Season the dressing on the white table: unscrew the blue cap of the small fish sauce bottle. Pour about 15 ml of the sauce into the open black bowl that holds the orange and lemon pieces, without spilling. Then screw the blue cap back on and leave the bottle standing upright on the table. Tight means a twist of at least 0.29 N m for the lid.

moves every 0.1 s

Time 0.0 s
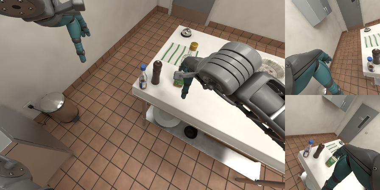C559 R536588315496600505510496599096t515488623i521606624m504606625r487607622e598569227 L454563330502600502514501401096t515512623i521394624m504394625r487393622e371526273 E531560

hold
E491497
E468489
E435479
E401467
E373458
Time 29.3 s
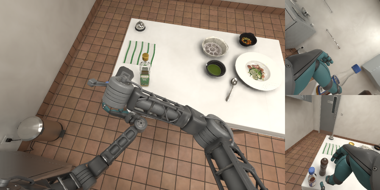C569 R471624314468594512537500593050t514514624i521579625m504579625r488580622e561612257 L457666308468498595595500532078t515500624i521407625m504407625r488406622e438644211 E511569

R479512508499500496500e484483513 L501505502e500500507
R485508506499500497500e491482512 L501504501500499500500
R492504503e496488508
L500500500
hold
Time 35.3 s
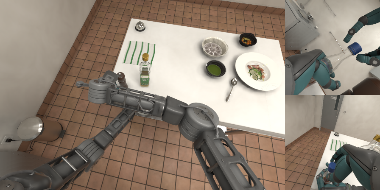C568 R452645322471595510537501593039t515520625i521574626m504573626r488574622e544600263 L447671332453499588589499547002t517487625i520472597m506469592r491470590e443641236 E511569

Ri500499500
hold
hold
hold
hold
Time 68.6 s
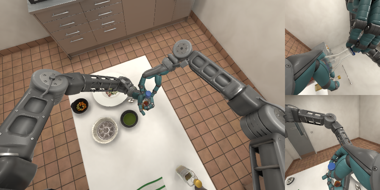C569 R506625299485569429402496517018t512530624i522564625m503564626r488558622e591589260 L509652284525492403403490476001t514486624i520471598m506470590r491469588e420593291 E511569

hold
hold
hold
hold
hold
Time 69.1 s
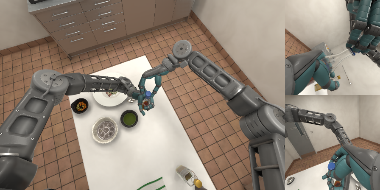C569 R506625299485569429402496517018t513530624i522564625m503563626r488558622e591590260 L510652284525491404403490476001t514486624i520471598m506470589r491469588e421594291 E511569

Rt506528489i498482493
R500500499
R501498499
R501497499
R500495500
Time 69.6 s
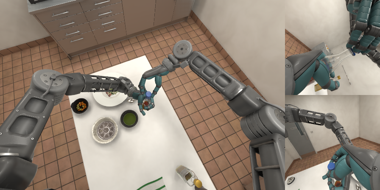C569 R506625298485569429402497517018t514530624i522564625m503563626r488558622e591590260 L510652284525491404403491476001t514487624i520471598m506470589r491469587e421594291 E511569

R500494500
R500494501
R501494501
R500493501
R500492501
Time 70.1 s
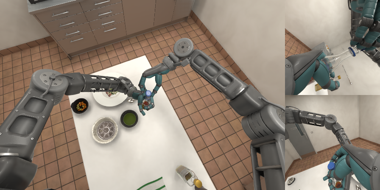C569 R506622298485569429402496517016t514531624i522565625m503560624r488558622e591589260 L510652284525492404403490476001t514487624i520471598m506470589r491470587e420593291 E511569

hold
Ri498480493m501495498
Rt507526490i498479492m501497499
hold
hold
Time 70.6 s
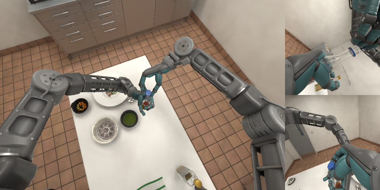C569 R506621299485569429402496517015t514532624i521565625m504558624r488558622e591588260 L510652284525491404403491476001t514487624i520471598m506470589r491470587e420594291 E511569

L499509501500499500500
L497521501500497500500
Rm500498499 L490525503501491500500
L483519505501485500500
L477513508501481501500
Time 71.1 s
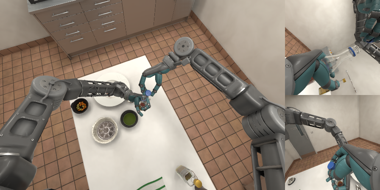C569 R506621298485569429402497517015t514532624i521565625m504558624r488558622e591588260 L507660285536492407407491465001t514487624i520471598m506470589r491470587e417599288 E511569

L478509508501480500500
L478507508501480500500
L478505507501480500500
Rm501499500 L478505507501480501500
L479504507501480501500
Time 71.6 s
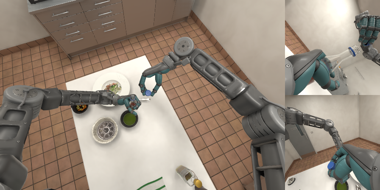C569 R506621298485569429402497517015t514532624i521566625m504558624r488558622e591588260 L496664290569493428427491432001t514487624i520471598m506470589r491470587e397600280 E511569

L479504507501480500500
L479504506501480500500
L479504506500480500500
L479504506500480500500e477502478
L479504506501480500500e479502478
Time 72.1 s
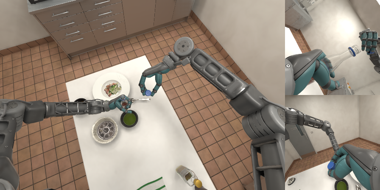C569 R506621298485569429402497517015t514532624i521565625m504558624r488558622e591588260 L486666295589494456455492411001t514487624i520471598m506470589r491470587e383601268 E511569

L480504506501479500500e481503477
L480504506501479500500
Rt507526490i499477491 L480504505501480500500
L480503506501480500500
L481503506500480500500
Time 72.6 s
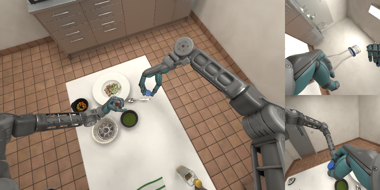C569 R506621298485569429402497517015t516532624i520565625m504558624r488558622e591588260 L476668299599494490490493401001t514487624i520471598m506470589r491470587e375603257 E511569

L481504506500480500500
L481504505501480501500
L481504505501480501500
L481504505501480500500
L479504506500480500500
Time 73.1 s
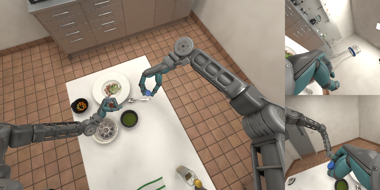C569 R506621299485569429402497517015t516532624i520566625m504558624r488558622e591588260 L466671303597495525525494403001t514487624i520471598m506470589r491470587e372606249 E511569

L479505505500480501500
L477505505500480501500e501506493
L477506504501479501500
L474506504500479502500
Rt505526490m500499500 L473507503500480503500
